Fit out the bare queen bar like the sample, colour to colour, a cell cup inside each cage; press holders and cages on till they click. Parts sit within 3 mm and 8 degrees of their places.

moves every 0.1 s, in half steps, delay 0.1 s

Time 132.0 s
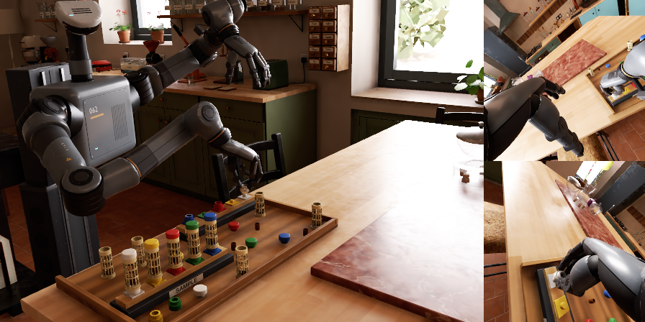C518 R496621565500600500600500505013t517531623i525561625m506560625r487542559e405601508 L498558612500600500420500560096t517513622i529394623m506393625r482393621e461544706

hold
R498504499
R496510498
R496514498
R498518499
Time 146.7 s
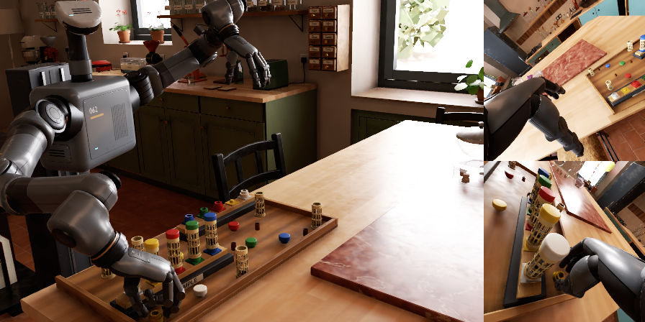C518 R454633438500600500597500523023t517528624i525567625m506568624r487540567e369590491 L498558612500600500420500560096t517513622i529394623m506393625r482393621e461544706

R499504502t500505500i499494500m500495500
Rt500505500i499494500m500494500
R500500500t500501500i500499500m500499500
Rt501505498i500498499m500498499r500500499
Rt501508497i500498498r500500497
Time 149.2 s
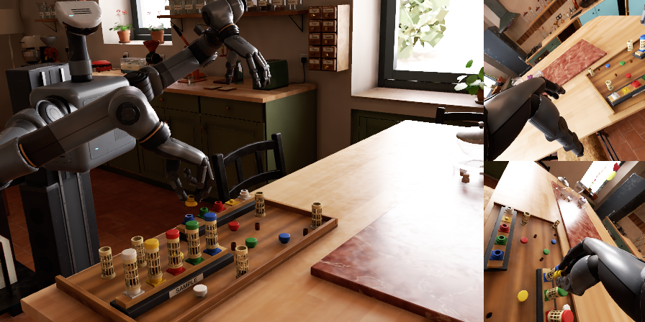C518 R468598491500600500597500523012t517533623i525562625m506561625r486543557e362581490 L498558612500600500420500560096t517513622i529394623m506393625r482393621e461544706

R529520602
R528524600
R526526599
R526528599t501505499
R526532599i500497499
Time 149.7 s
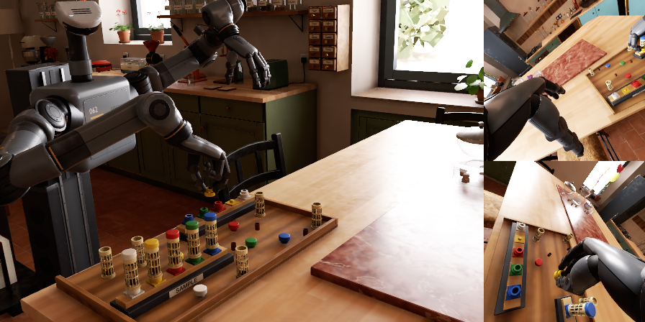C518 R476604518500600500597500523012t517533623i525562625m506561625r486543557e370586490 L498558612500600500420500560096t517513622i529394623m506393625r482393621e461544706

R526534599t501504499m500497499
R527536597r500500501
R526540594t500505499m500498499
R523542586
R521540576
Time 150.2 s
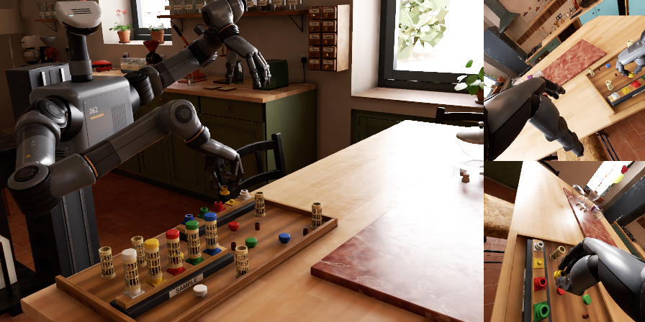C518 R483614544500600500597500523012t517532623i525562624m506561625r487543558e384594495 L498558612500600500420500560096t517513622i529394623m506393625r482393621e461544706

R515532558
R509526537
R504516520
hold
hold
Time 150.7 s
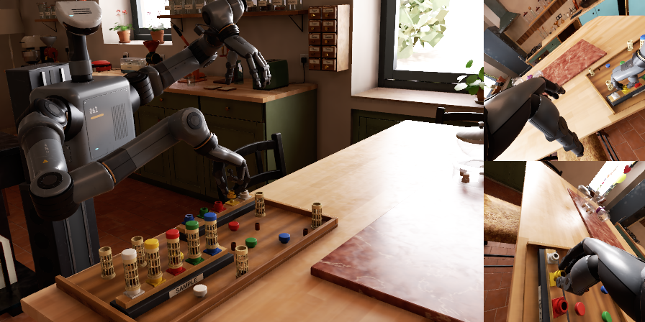C518 R486621556500600500597500523012t516532624i525562624m506561625r487543558e392600500 L498558612500600500420500560096t517513622i529394623m506393625r482393621e461544706

hold
hold
R499504497
R500510496
R502516496
R501520498
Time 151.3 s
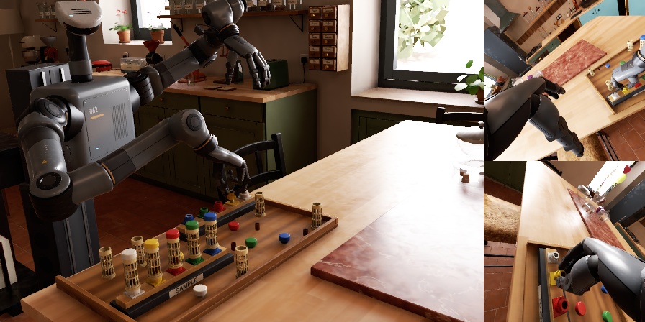C518 R486622555500600500597500523012t516532624i525562624m506561625r487543558e391601500 L498558612500600500420500560096t517513622i529394623m506393625r482393621e461544706

R496530498
R494540495
R495538496t501506498m500497499
R496528494
R500512496
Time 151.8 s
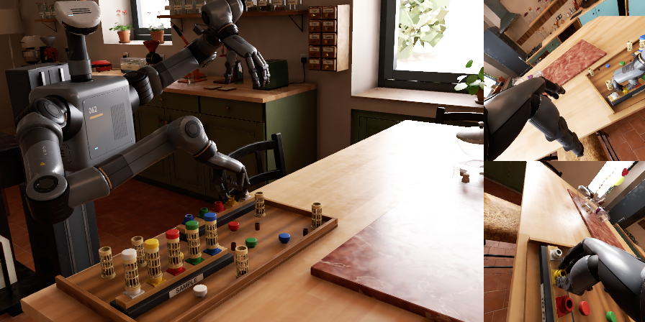C518 R486625555503600500597497523012t517533623i525562624m506561624r487543558e389602500 L498558612501600500420501560096t517513622i529394623m506393625r482393621e461544706

R503496499r500499501
R503494499
hold
Rt501508498i500496499r500500499
hold
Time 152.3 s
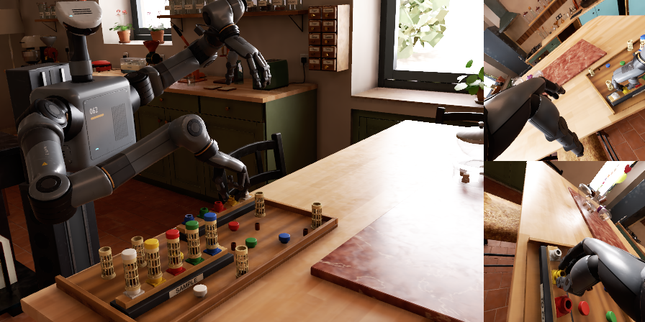C518 R486625555500600501597500523012t517532623i525562624m506561624r487542559e390602500 L499558612500600500420500560096t517513622i529394623m506393625r482393621e461545706

Rt501506499i500497499m500498499r500501499
Rt500502500i500499500m500499500r500500501
R501496498500498500500t500499500i500501500m500501500
Rt500498500i500501500m500502500
Rt500498500i500502500m500503500
Rt500498500i500503500m500503500
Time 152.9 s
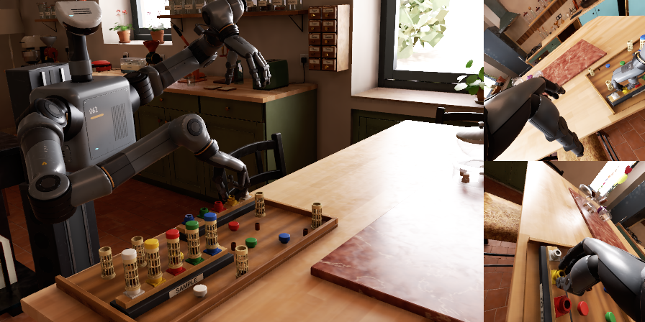C518 R487624555500600501597499524016t517531624i525564625m506563624r487542559e391601500 L498558612500600500420500560096t517513622i529394623m506393625r482393621e461544706

R499498502t500494500i501506500m500507500r500499501
R499480502t500494500r500499504e506484496
R499462502500502500500m500505500r500499505
R500458500r500499505
R500466500t500499500r500500504
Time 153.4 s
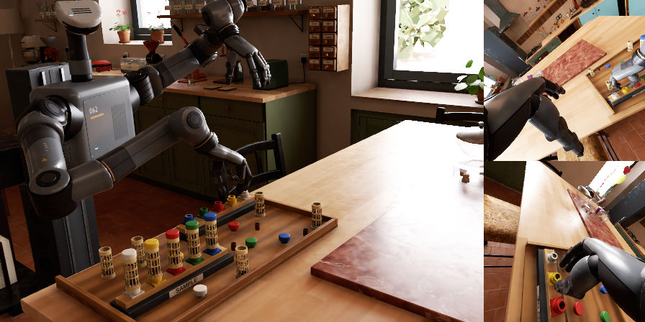C518 R487619555500600501597499523028t516525624i526569625m506570624r487540563e392598499 L498558612500600500420500560096t517513622i529394623m506393625r482393621e461544706

R498482499
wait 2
R500500500
Ri500501500
Rt500495501i500506502m500496498
Rt500485502i501517503m500484487
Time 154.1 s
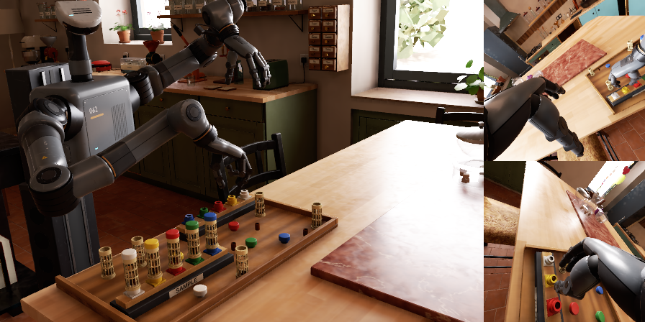C518 R486616555500600500597500523029t516524624i526570625m506570624r487541566e393597499 L498558612500600500420500560096t517513622i529394623m506393625r482393621e461544706

Rt500472501i502527501m500477471
Rt501469498i503528497m500481461
Rt501477496m500489468
hold
Rm500498493
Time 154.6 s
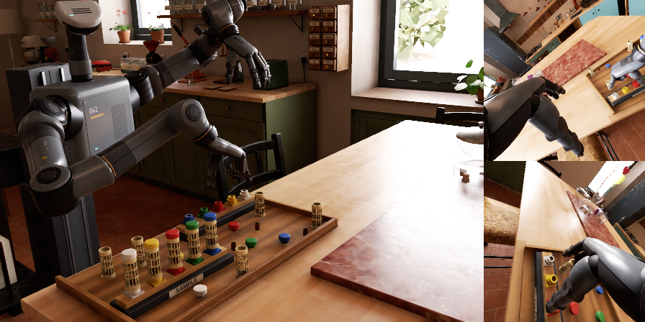C518 R486616555500600500597500523067t517489622i529602625m506544580r487541566e393597499 L498558612500600500420500560096t517513622i529394623m506393625r482393621e461544706

Rm500500495
hold
R507502490500498500500t500512502i500496500
R520508467500494500500t500516500i499491500
R536518444500490500500t500517496i499490500
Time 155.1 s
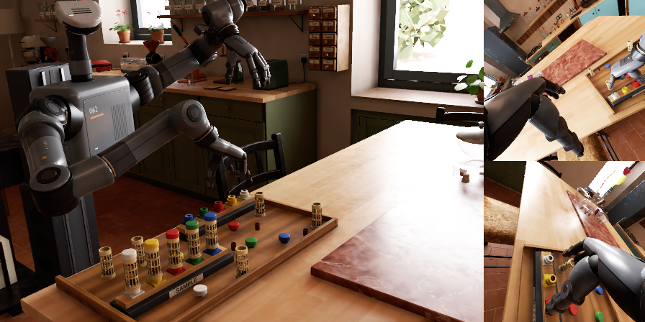C518 R488616552500600500597500525057t517497623i528597626m506544575r487541566e393596499 L498558612500600500420500560096t517513622i529394623m506393625r482393621e461544706

R548526423500488500500t500514490i499493499
R552530414500488500500t500513486i500492493
R550534418500490500500t500511489i499489487
R542534434500490500500t500511494i500489485
R528532456499488497500t500510498i500490490
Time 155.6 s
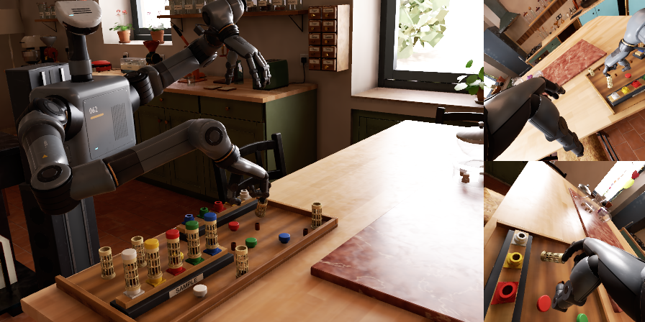C518 R501625531499600501594500535027t517518608i527579613m506544575r487541566e395596499 L498558612500600500420500560096t517513622i529394623m506393625r482393621e461544706

R516524476499490497500t500511499i499490495
R505512489t500503500i499490499
Ri500495500
Rt500498500i500495500
Ri500496500
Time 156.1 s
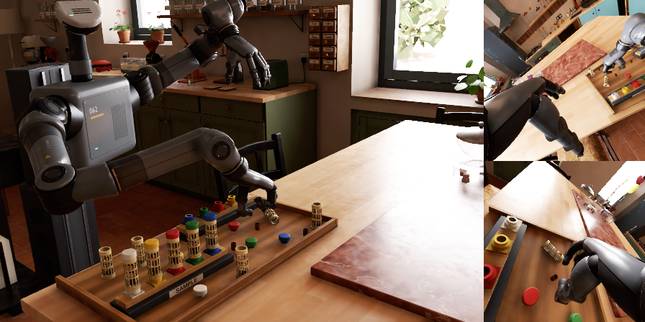C518 R503628528500600500592499539015t517524608i526568609m506544575r487541566e395596500 L498558612500600500420500560096t517513622i529394623m506393625r482393621e461544706

Rt500502500
Rt500504500
Rt500503499i500497499m500500499
Rt500500499i500499500m500501500
Rt500501499i500497499m500500499
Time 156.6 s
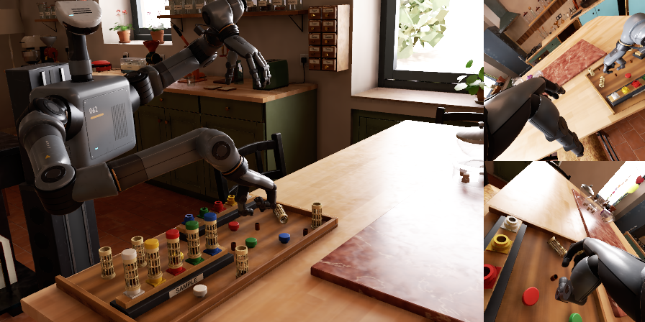C518 R503628528500600500592499539009t517528607i525563609m506544575r487541566e395596500 L498558612500600500420500560096t517513622i529394623m506393625r482393621e461544706

Rt501506498i500494497m500500498r500500498
Rt500501500i500500499m500499500r500499500
Ri500503501m500500501r500500501
hold
hold
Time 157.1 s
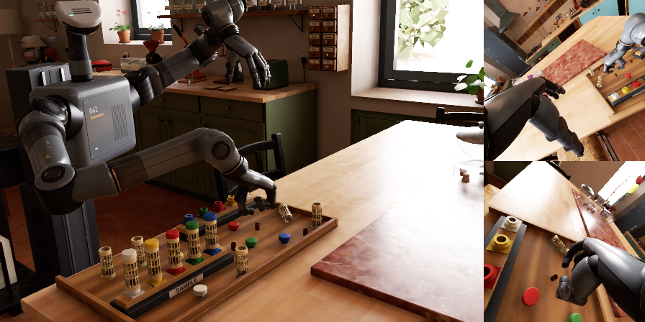C518 R503628528500600500592499539008t518529607i525563608m506544575r487540567e395596500 L498558612500600500420500560096t517513622i529394623m506393625r482393621e461544706

Rt500500501
hold
hold
R500512500
R500530500
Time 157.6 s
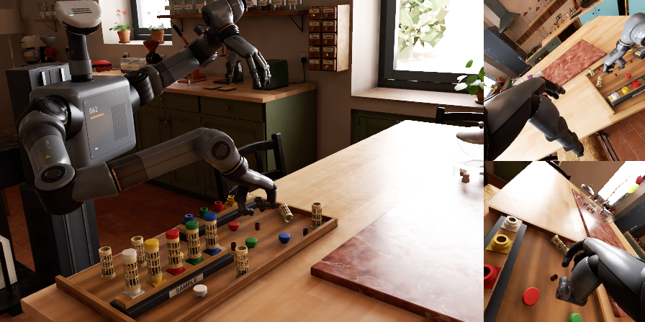C518 R503629528501600500592499539009t517528608i525564609m506544575r487541567e395597500 L498558612500600500420500560096t517513622i529394623m506393625r482393621e461544706

R500540500
R500540500
R499530502t500505500i500495500
R499518502
R500508500
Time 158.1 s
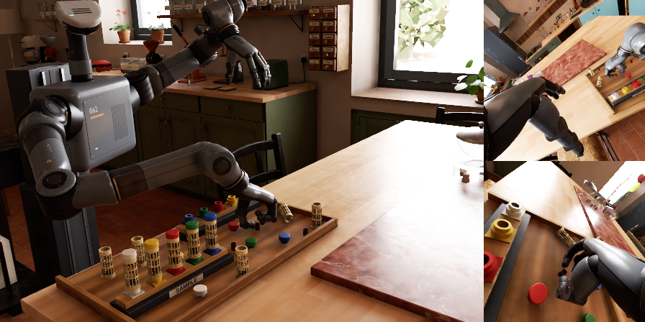C518 R504637528500600500592499539005t518531608i525561609m506544575r487541567e395600501 L498558612500600500420500560096t517513622i529394623m506393625r482393621e461544706

Rt500502500i500495500
Rt500502500i500495500
Rt500498499i500500499
Rt500499499i500501499m500500499r500500498
Rt500502498i500499499m500500497
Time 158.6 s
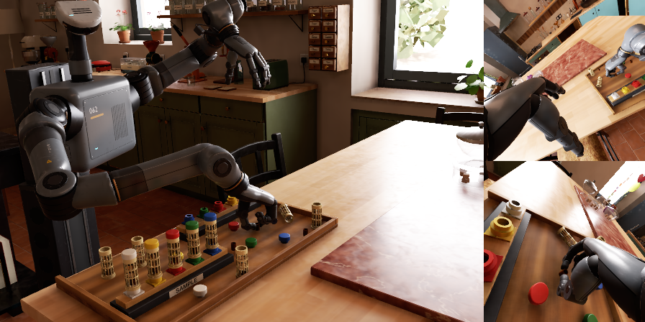C518 R504638528501600500592499539002t517532608i525558609m506544575r487541567e395600501 L498558612500600500420500560096t517513622i529394623m506393625r482393621e461544706

Rt500502500i500497500r500500497
Rt500502500
Rm500500499
Rm500500499r500500499
hold
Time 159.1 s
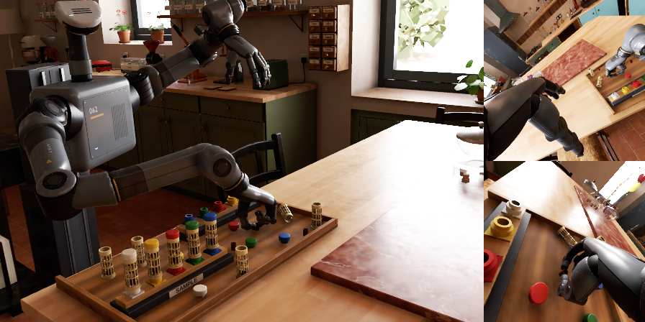C518 R504638528500600500592499539001t517532608i525556609m506544572r487541564e394600501 L498558612500600500420500560096t517513622i529394623m506393625r482393621e461544706

R497486505500502500500
R493462510500506500500
R484444525500508500500
R472436544500510500500
R462442562499510502500
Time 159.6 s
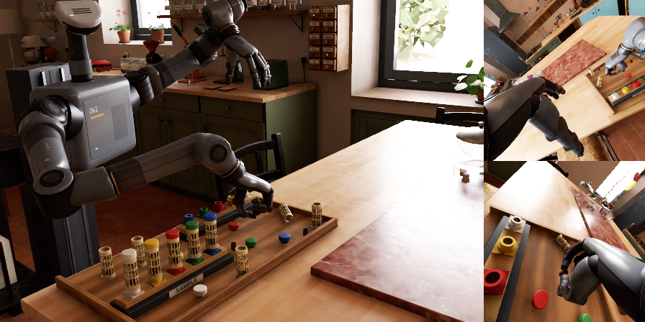C518 R501629532501600500594499535001t517532608i525556609m506544571r487541563e394598500 L498558612500600500420500560096t517513622i529394623m506393625r482393621e461544706

R457452572499508502500
R456470574500508500500
R458486571500510500500
R464504556502510501500
R478516538502508501500
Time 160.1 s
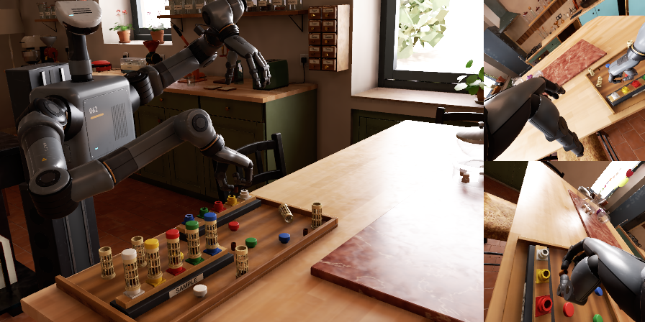C518 R489621552501600500597499525001t517532608i525556609m506544571r487541563e392599500 L498558612500600500420500560096t517513622i529394623m506393625r482393621e461544706

R489518519
R497510507500502500500e499496497
Re501494498
hold
hold
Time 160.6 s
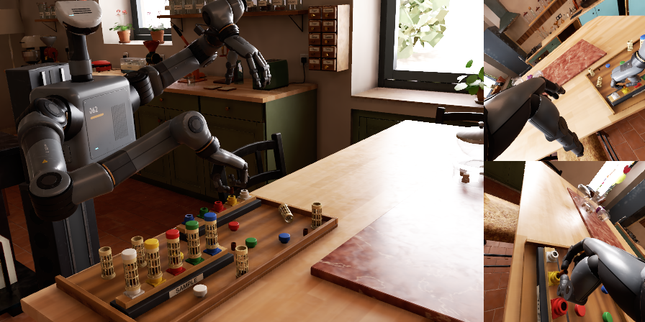C518 R488623555501600500597499523001t517532608i525556609m506544571r487541563e391600500 L498558612500600500420500560096t517513622i529394623m506393625r482393621e461544706

R500502500
R499506502
R499508502
R499506502
R500506500
R500506500
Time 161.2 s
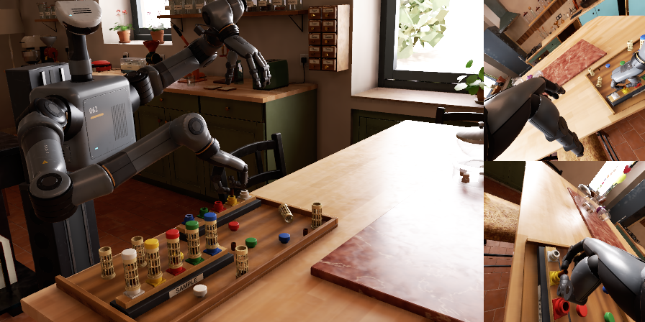C518 R487624555501600500597499523001t517532608i525556609m506544571r487541563e391600500 L498558612500600500420500560096t517513622i529394623m506393625r482393621e461544706

R500504500
R500504500
hold
hold
R500500500
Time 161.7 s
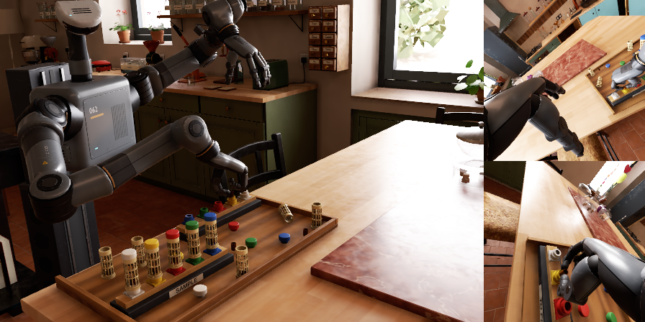C518 R488626555501600500597499523001t517532608i525556609m506544571r487541563e391601500 L498558612500600500420500560096t517513622i529394623m506393625r482393621e461544706

R500502500
R500504500
Rt500501500i500499500
R500502500500498500500t500499500i500501500
Rt500498500i500502500
